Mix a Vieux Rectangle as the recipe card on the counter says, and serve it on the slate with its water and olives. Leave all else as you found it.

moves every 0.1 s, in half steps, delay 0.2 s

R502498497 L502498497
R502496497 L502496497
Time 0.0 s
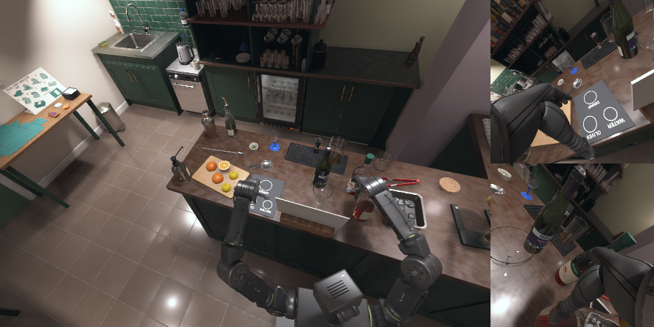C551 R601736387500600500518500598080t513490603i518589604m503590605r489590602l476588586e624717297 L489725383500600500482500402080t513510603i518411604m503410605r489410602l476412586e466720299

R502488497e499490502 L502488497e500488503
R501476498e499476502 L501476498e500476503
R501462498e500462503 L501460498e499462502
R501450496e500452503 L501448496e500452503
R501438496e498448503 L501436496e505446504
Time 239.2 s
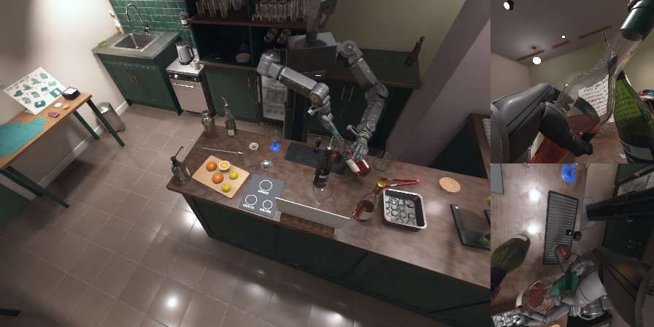C551 R585706458556560442491573567026t513518605i520556605m505557605r491536547l482535542e512650520 L608733432440558445500568573070t513505604i517417606m504426607r488426604l477421590e670721539

hold
Rt501511498
Rt500505499i500498499m500498499
Rt500499500i500501500m500501500
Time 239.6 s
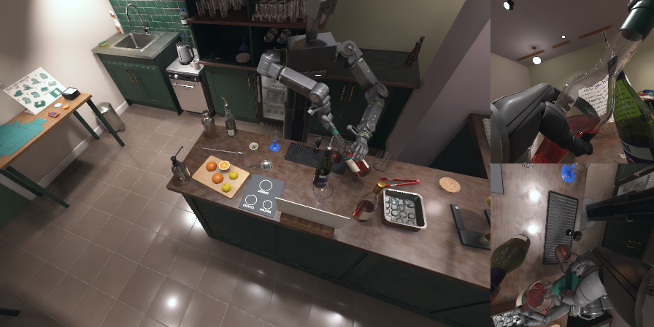C551 R585706458556560442491573567026t513518605i520556605m505557605r491536547l482535542e512650520 L608733432440558445500568573070t513505604i517417606m504426607r488426604l477421590e670721539

hold
Rt500499500i500502500m500502500
Rt500498500i500502500m500502500
Rt500497500i500503500m500503500
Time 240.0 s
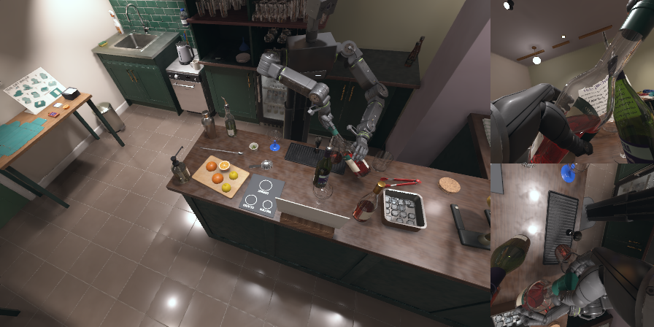C551 R585706458556560442491573567029t513516605i520557606m505558605r491536547l482535542e512650520 L608733432440558445500568573070t513505604i517417606m504426607r488426604l477421590e670721539

Rt500496500i500504500m500504500
Rt500498500i500505500m500504500r500499502l500499502
Rt499501500r500499503
Rr501497504l501498505
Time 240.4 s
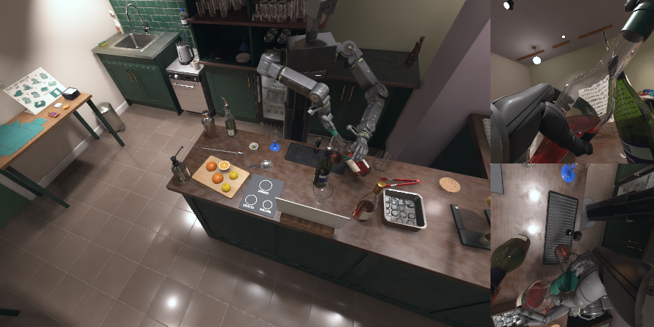C551 R585706458556560442491573567036t513513605i520561605m505562605r491536547l482535542e512650520 L608733432441559445500568573070t512505604i517418606m503426607r488426604l477421590e670721539

R500496507r500499505l500500503
R503494507t500502500i500499500r500499504l501499505
Rt500506500i500494500m500495500r500500504
Rr500500503
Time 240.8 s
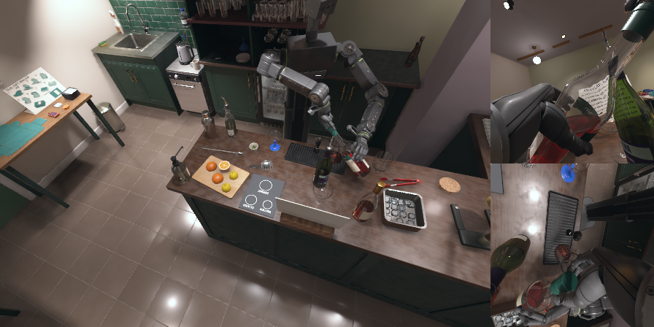C551 R585706458556560442491573567037t513514605i520564606m505564605r492533552l482533547e512650520 L608733432441559445500568573070t512505604i517418606m503426607r488426604l477421590e670721539

Rt500506500i500494500m500495500l500500501
R498498506t500501500i500499500m500495500
Rm500495500
Rm500495500
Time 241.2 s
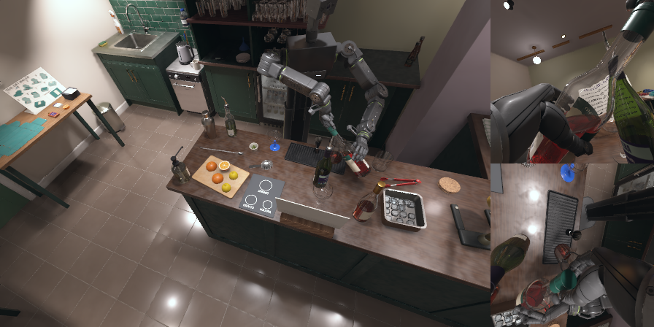C551 R586706459556560442491573567028t513518605i520559606m505558605r492533555l482533550e512650520 L608733432441559445499568573070t512505604i517418606m503426607r488426604l477421590e670721539

Rm500495500
Rm500495500
Rt500506499i499497499m500499499
Rt501511498i499494499m500498498r500500498l500500499
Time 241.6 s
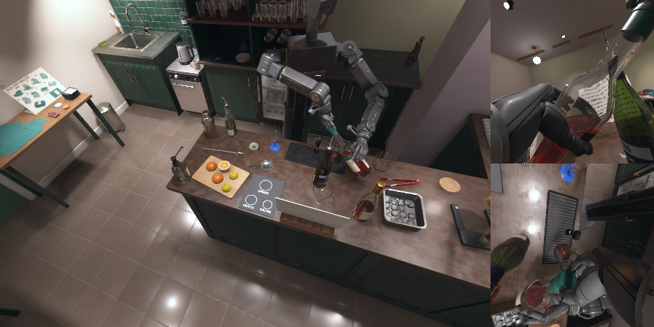C551 R586706459556560442491573567026t513517605i520559606m505553606r492534556l482533550e512649520 L608733432441559445499568573070t512505604i517418606m503426607r488426604l477421590e670721539

Rt501516496i499493498m500496497l501500498
Rt501516496i499492498m500494497r500500497
Rl501501498
Rt501514497r500500498l501500498 Lt504442490i500527501m501518496
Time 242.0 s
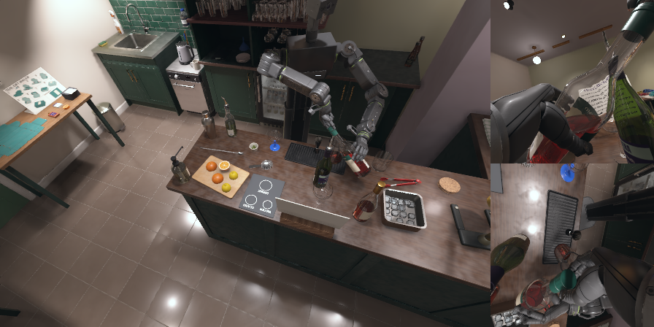C551 R586706459556560442491573567023t513520604i520558605m505553605r492533554l482533549e512650520 L608733432441559445500568573070t512505604i517418606m503426607r488425604l477421590e670721539

Rr500500498
Ri499491498m499494498r500500498l500500498
hold
Rt501515496r500500498l500500498
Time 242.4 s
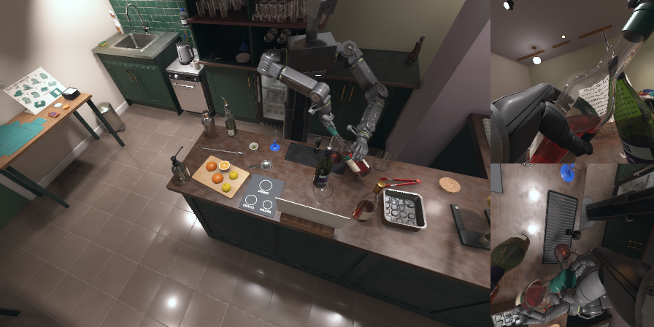C551 R586706459556560442491573567023t513520605i520558605m505553605r492533552l483533547e512650520 L608733432441559445500568573070t513505604i517417606m504426607r488425604l477421590e670721539

Rt501516496r500500498l500500498
hold
Rr500501498l500501499
hold
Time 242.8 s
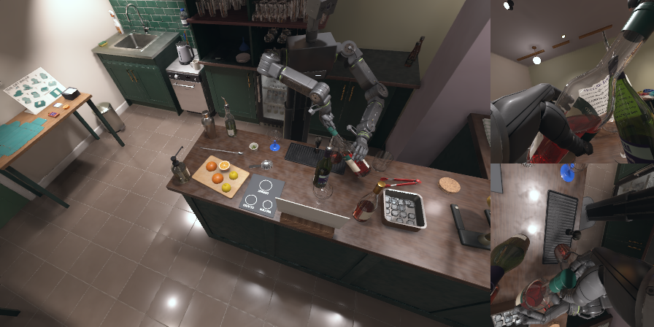C551 R586706459556560442491573567022t512520605i520558605m504552604r492533549l482533544e512650520 L608733432441559445500568573070t513505604i517417606m504426607r488425604l477421590e670721539

hold
hold
hold
hold
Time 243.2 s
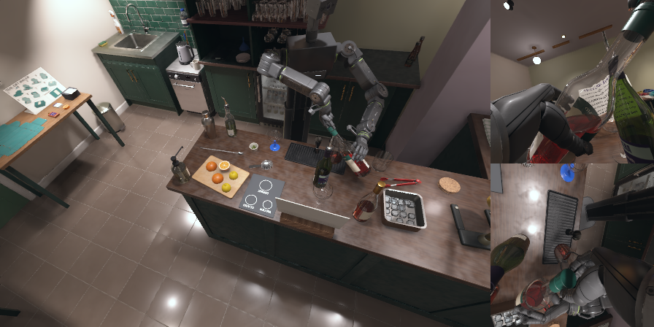C551 R586706459556560442491573567022t512521605i520559605m504552604r492534548l482534544e512650520 L608733432441559445500568573070t513505604i517417606m504426607r488425604l477421590e670721539

hold
hold
hold
hold
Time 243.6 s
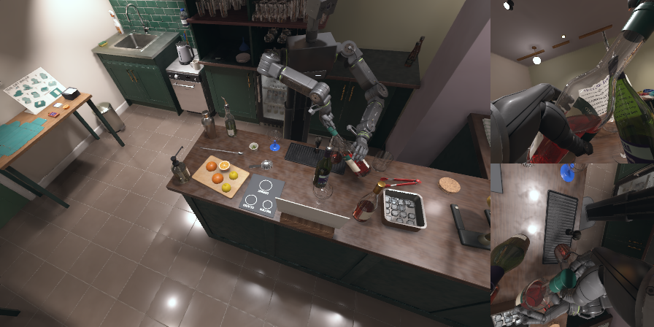C551 R586706459556560442491573567022t512521605i520559605m504552604r492534548l482534544e512650520 L608733432441559445500568573070t513505604i517417606m504426607r488425604l477421590e670721539

hold
hold
hold
hold
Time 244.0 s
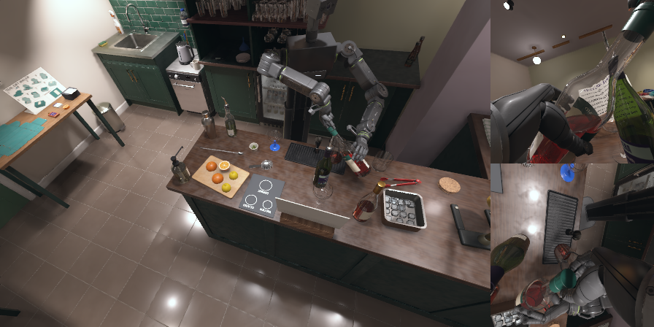C551 R586706459556560442491573567022t512521605i520559605m504552604r492534548l482534544e512650520 L608733432441559445500568573070t513505604i517417606m504426607r488425604l477421590e670721539

hold
hold
hold
hold
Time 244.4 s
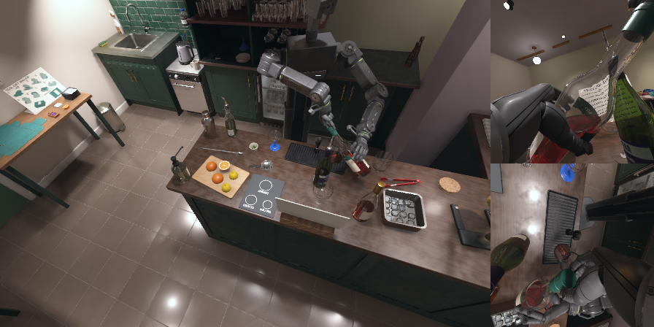C551 R586706459556560442491573567022t512521605i520559605m504552604r492534548l482534544e512650520 L608733432441559445500568573070t513505604i517417606m504426607r488425604l477421590e670721539

hold
hold
hold
hold
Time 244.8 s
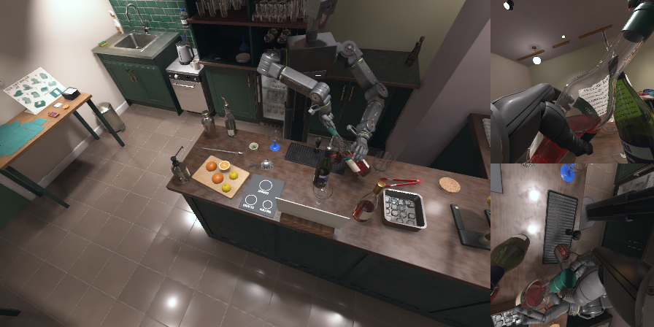C551 R586706459556560442491573567022t512521605i520558605m504552604r492534548l482534544e512650520 L608733432441559445500568573070t513505604i517417606m504426607r488425604l477421590e670721539

Rt500515496i499490498m501496499r500501499l500501499
hold
hold
Lt505442490
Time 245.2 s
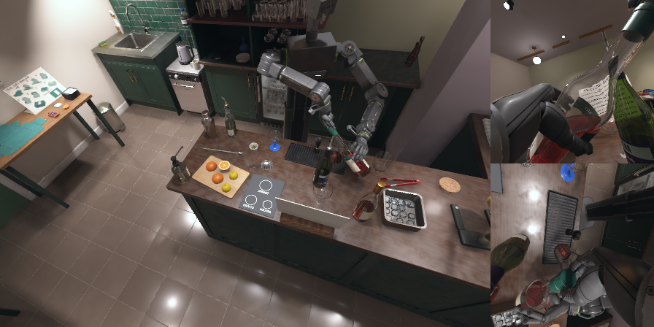C551 R586706459556560442491573567022t512521604i520558606m505552605r492535547l482535543e512650520 L608733432441559445500568573070t513505604i517417606m504426607r488425604l477421590e670721539

hold
hold
hold
hold
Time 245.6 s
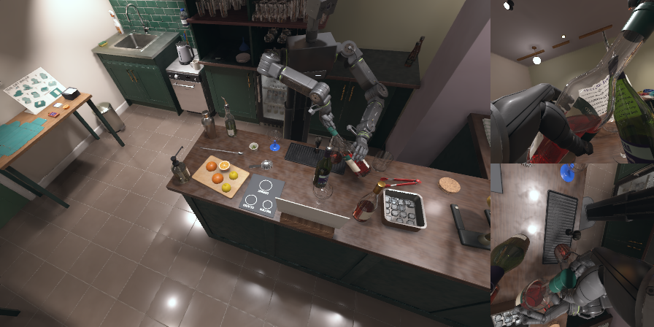C551 R586706459556560442491573567022t512521604i520558606m505552605r492535547l482535543e512649520 L608733432441559445500568573070t513505604i517417606m504426607r488425604l477421590e670721539

hold
hold
hold
hold
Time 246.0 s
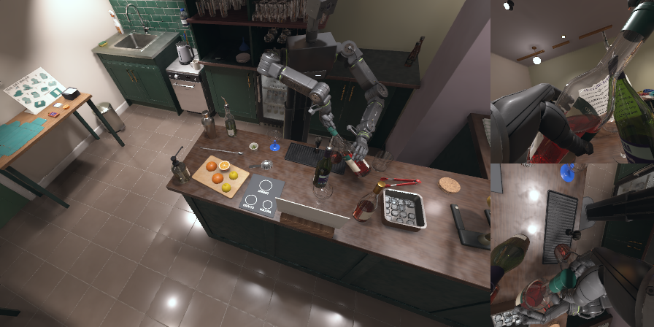C551 R586706459556560442491573567022t512521604i520558606m505552605r492535547l482535543e512649520 L608733432441559445500568573070t513505604i517418606m504426607r488425604l477421590e670721539

hold
hold
hold
hold
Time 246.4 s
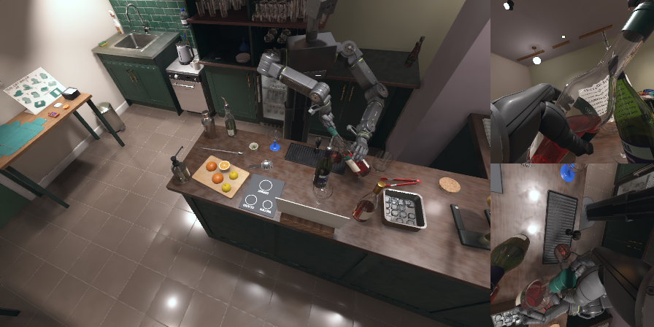C551 R586706459556560442491573567022t512521604i520558606m505552605r492535547l482535543e512649520 L608733432441559445500568573070t513505604i517418606m504426607r488425604l477421590e670721539

Rt502515496r499501500
hold
hold
Rt501508498i499495499m500498499
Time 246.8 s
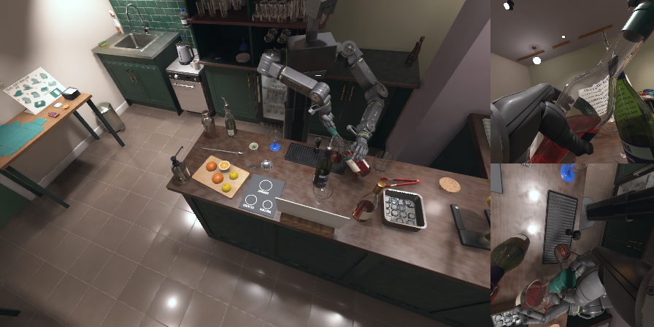C551 R586706459556560442491573567022t512521604i520558606m505552605r492535547l482535543e512649520 L608733432441559445500568573070t513505604i517418606m504426607r488425604l477421590e670721539

Rt499500500i500499500m500500501r501499500
Rt500499500i500501500m500501500
Rt500499500i500502500m500502500
Rt500499500i500503500m500503500
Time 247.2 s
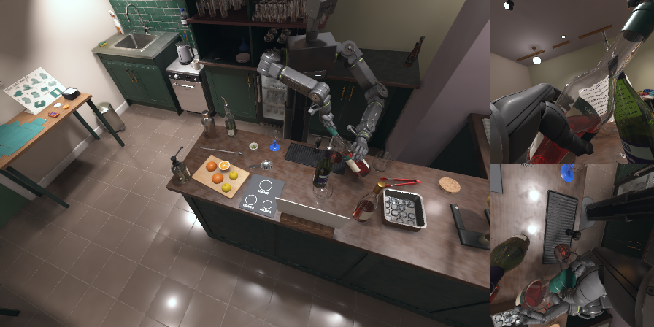C551 R586706459556560442490573567024t512519605i520559606m505553605r492535547l482535543e512649520 L608733432441559445500568573070t513505604i517418606m504426607r488425604l477421590e670721539

Rt500498500i500503500m500503500
Rt500494500i500505500m500510500r500499501l500499503
Ri500503500r500499505
Rt501497500r499499504l500498505
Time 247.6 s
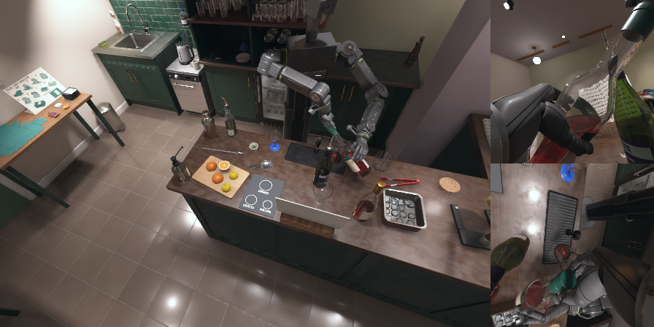C551 R586706459556560442491573567030t512517605i520562606m505556605r492535547l482535543e512649520 L608733432441559445500568573070t514505604i517418606m504426607r488426604l477421590e670721539

Rt501501500l500499503
R495498504r499501503l500500503
R490498503r500501503
R489500502t500506500i500493500m500495500r500500504l501500502 Lt502442490i500527501r501505500
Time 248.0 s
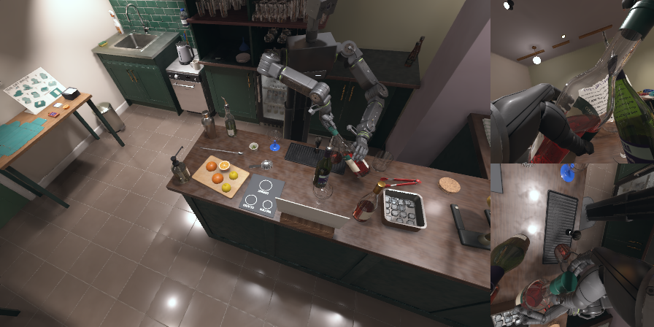C551 R586706459556560442490573567038t512513605i520564606m505564605r491534551l481533547e512650520 L608733432441559445500568573070t514505604i517418606m504426607r488426604l477421590e670721539

hold
Rt500502500i500493500m500495500
Rt500499500i500493500m500495500
Ri499498499m500495500
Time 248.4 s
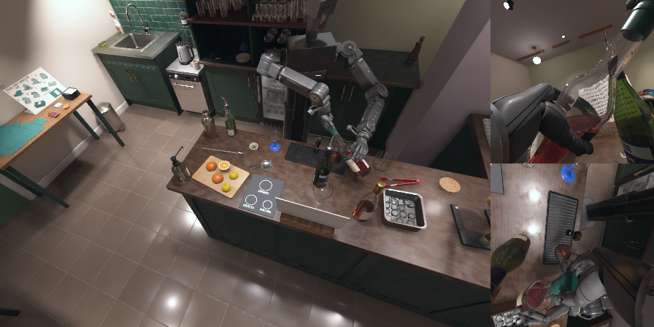C551 R585706458556560442491573567030t512517605i520559606m505560605r491534555l482533550e512650520 L608733432441559445500568573070t513505604i517417606m504426607r489426604l477421590e670721539

Rm500495500
Rm500495500
Rt501506499i500496499m500499499
Rt501512498i500493499m500497498r500500498l500500499
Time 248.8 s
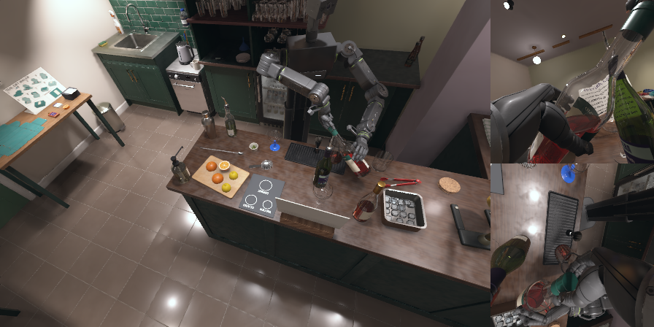C551 R585706458556560442490573567029t512515605i520557605m505555606r491534556l482533550e512650520 L608733432441559445499568573070t513505604i517417606m504426607r489426604l477421590e670721539

Rt501514498m500496498l500500498
Rt501513498i499493499r500500497
Rm500495498l501500498
Rr500500498l501501498
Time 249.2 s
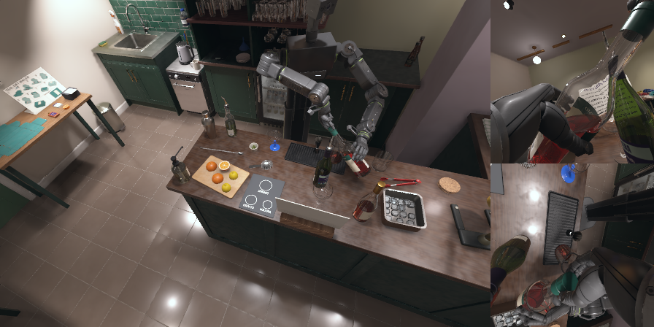C551 R585706458556560442491573567026t512517605i521556606m506555605r491534554l482533548e512650520 L608733432441559445499568573070t513505604i517417606m504426607r489426604l477421590e670721539

Ri499492498r500500498
hold
Rt502513497r500500498l500500498
Rm499494498r500500498
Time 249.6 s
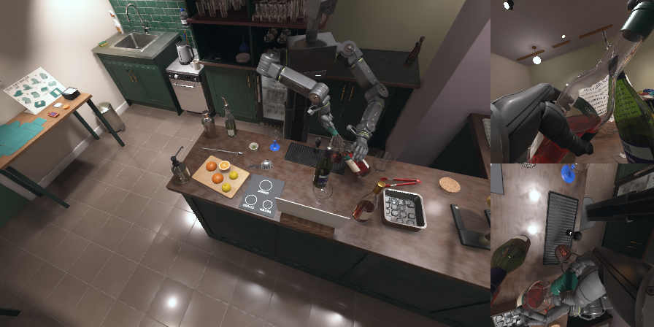C551 R585706458555560442490573567026t512517605i520556606m506555605r492534552l482534546e512650520 L608733432441559445499568573070t513505604i517417606m504426607r489426604l477421590e670721539

Rr500500498l500500498
Rt502518496i498489497m499492497r500501498
Rt502523493i498487495m500490496l500501499
R496498505502504497500t502524493l500501499
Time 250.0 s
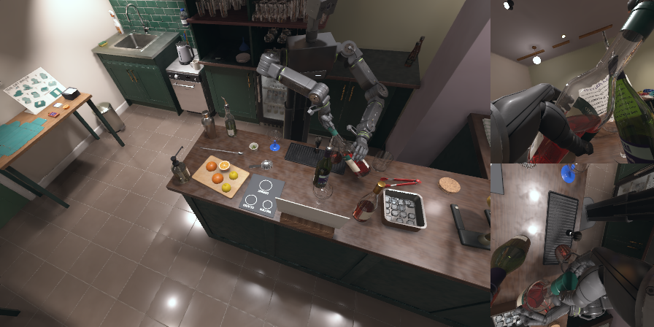C551 R585706458555560442490573567026t512517605i521556606m505555605r492534549l482534544e512650520 L608733432441559445499568573070t513505604i517417606m504426607r489426604l477421590e670721539

R498498503508512489500t502523494i498487496r500501499
R498496503523526475500t502521495i498488497m500491497
R498496503543546455500
R498496503560564437500t504522494r500501499
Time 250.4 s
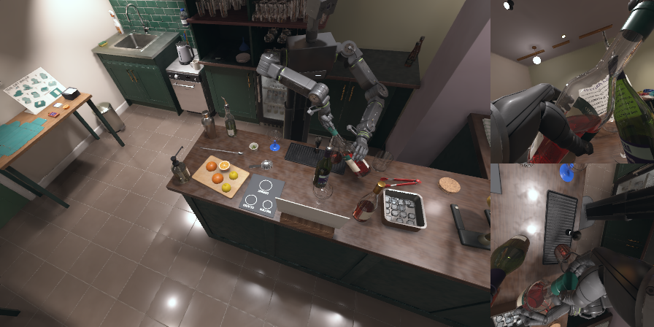C551 R585706458555560442496572570024t512518604i521555605m506554605r492535548l482535543e510651519 L608733432441559445499568573070t513505604i517417606m504426607r489426604l477421590e670721539

R496496502570574427500t505525493i497487496m499489496
R496496502574578422500t505527492i497485495m499487495
R496496502574580422500t506529490i497484494m499487494
R496496502576580422500
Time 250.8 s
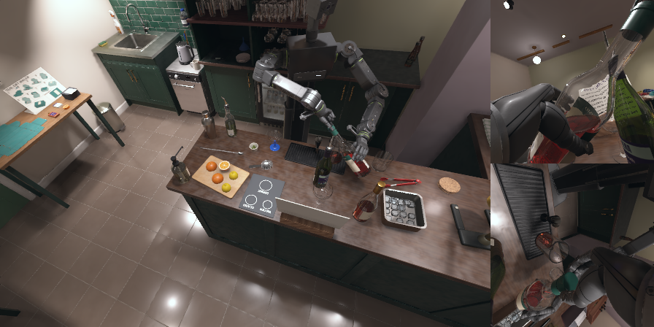C551 R585706458555560442543539581024t511518605i521555606m506555605r492536547l482535543e501661519 L608733432441559445500568573070t513505604i517417606m504426607r489426604l477421590e670721539

R496496502576580422500
R496498502576580422500
R496498502576582422500
R496500502576582422500
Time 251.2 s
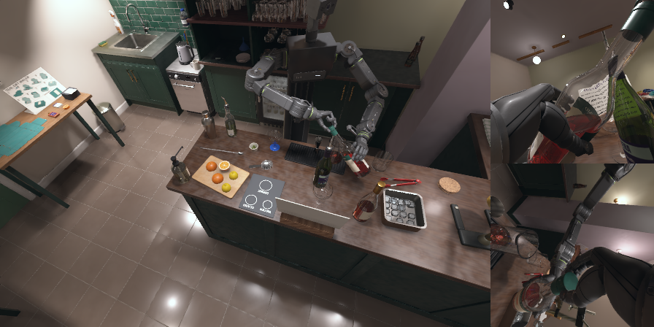C551 R585706458555560442581479555024t512518605i521555605m506554605r492536547l482535543e489673521 L608733432441559445500568573070t513505604i517417606m504426607r489426604l477421590e670721539

R496500505576582422500
R496500505575580424500
R496500505575580424500
R493502503570576427500
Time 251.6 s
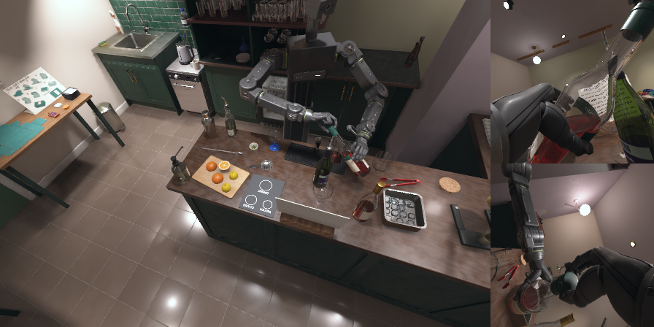C551 R585705457555560443572431496024t512518604i521555605m506554605r492536547l482535543e483691526 L608733432441559445500568573070t513505604i517417606m504426607r489426604l477421590e670721539

R493502503560566437500
R493500503544550453500t510528491m499486494
R501496506483482517500t514528491e490462490
hold
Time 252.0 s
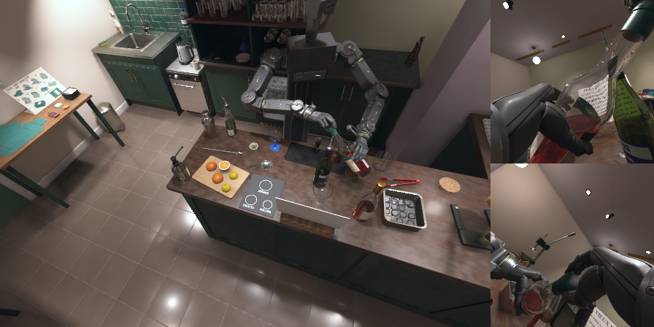C551 R585706457556561443530422445023t505519604i521553605m506556605r492536547l482535543e488713530 L608733432441559445500568573070t513505604i517418606m504426607r489426604l477421590e670720539

Rt517528491m498485494
R495498504491490509500
hold
hold
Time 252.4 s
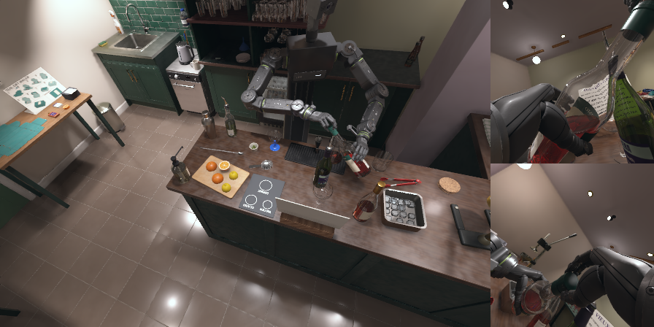C551 R585706457555561443544421458024t511518605i521554605m506554605r492536547l482535543e485704529 L608733432441559445500568573070t512505604i517418606m504426607r489425604l477421590e670720539

Ri496483494m499487494 Lt504442490i501527501m499518496r499505500
R499498504
hold
hold
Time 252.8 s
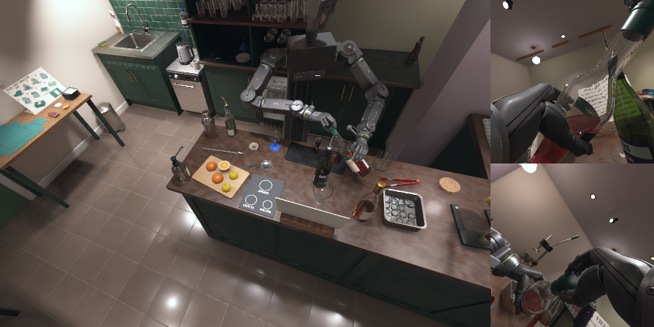C551 R585706457555561443545421458024t512518605i521554605m505554605r492536547l482535543e485704529 L608733432441559445500568573070t512505604i518417606m504426607r489425604l477421590e670720539

hold
hold
Rt507518496i498490497m500492497
Rt501503500i500498500m500499500
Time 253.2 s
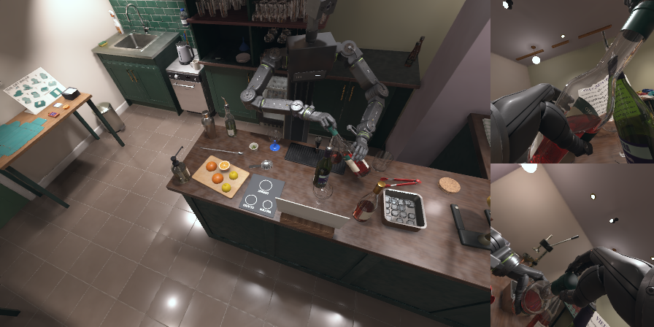C551 R585706457555561443545421458024t512518605i521554606m505554605r492536547l482535543e485704529 L608733432440559445500568573070t512505604i518417606m504426607r488425604l477421590e670720539

Rt500499500i500501500m500501500
Rt501499500i500502500m500501500
Rt501499500i500502500m500502500
Rt501498500i500503500m500502500
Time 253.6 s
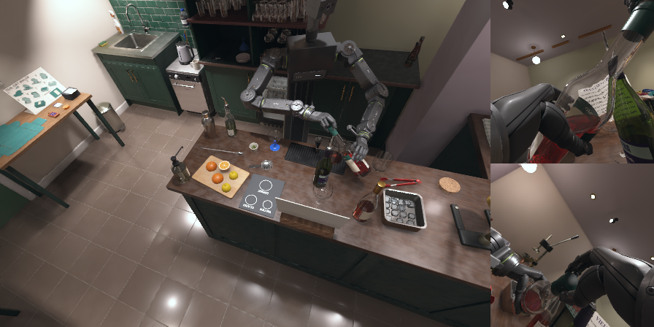C551 R585706457555561443545421458028t510515605i521556606m505556606r492536547l482535543e485704529 L608733432440559445500568573070t512505604i518417606m503426607r488425604l477421590e670720539

Rt501495499i500508499m500508499r500500501l500500501
Rt501491499i499512499m500512499r500499503l501498503 Lt505442490
Rt501493500i499512500m500512500r500497504l500498504
Rt501497500i499507500r500498505l500499502
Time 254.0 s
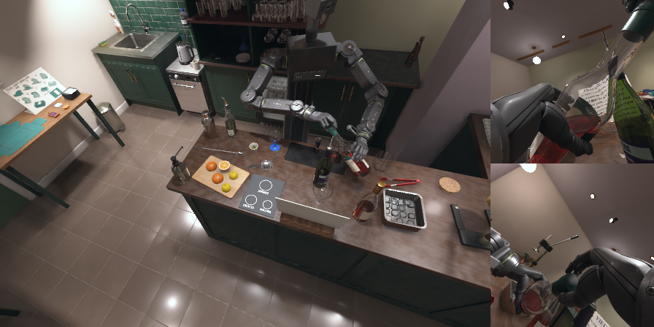C551 R585706457555561443544421458036t511512604i521561605m505561605r492536548l482535544e485704529 L608733432441559445500568573070t513505604i518417606m503426607r488425604l477421590e670721539

Rr500500503l500500501
Rr500500503l500500501
Rr500500503
Rr500500502l500500501
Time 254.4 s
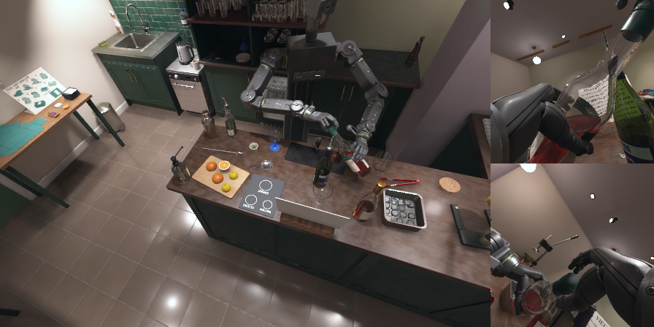C551 R585706457555561443544421458050t512507604i520570605m505571605r492534553l482533546e485704529 L608733432441559445500568573070t514505604i518417606m503427607r488426604l477421590e670721539

Rl500500501
Rr500500501l501500503
hold
hold
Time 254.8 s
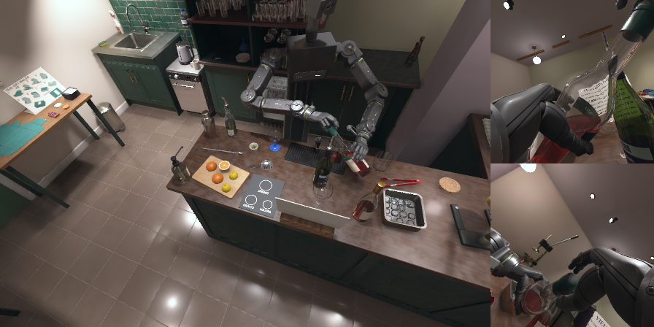C551 R585706457555561443544421458050t513507604i520570605m505571605r492534555l482533548e485704529 L608733432441559445500568573070t514505604i518417606m503426607r488426604l477421590e670721539

hold
hold
R497496508
R492490511
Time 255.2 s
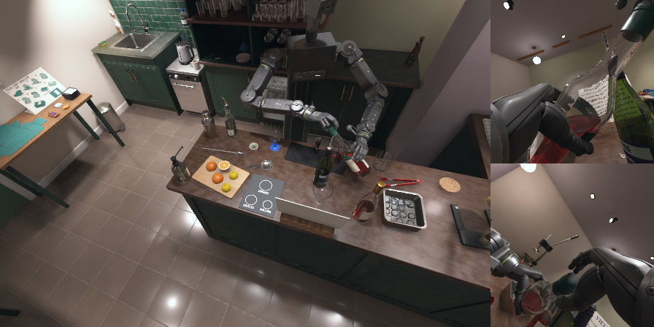C551 R585706457555561443544421458050t513507604i520570605m505571605r492534556l483533550e485704529 L608733432441559445500568573070t514505604i518417606m503426607r488426604l477421590e670721539

R484482518
R476472527 Lt503442490i500527501m501518496
R471468533
R472470532
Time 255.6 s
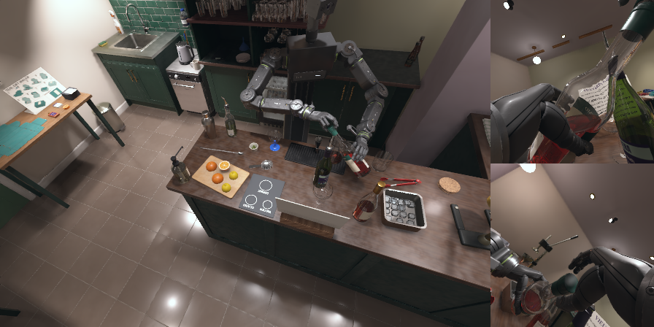C551 R584704459555561443544421458050t513507604i520570605m505571605r492534556l483533550e483703530 L608733432441559445500568573070t514505604i518417606m503426607r488426604l477421590e670721539

R480478525 L500498503
R489486515 L506506495503496502500
L516522482506490509500
L527540463512482521500
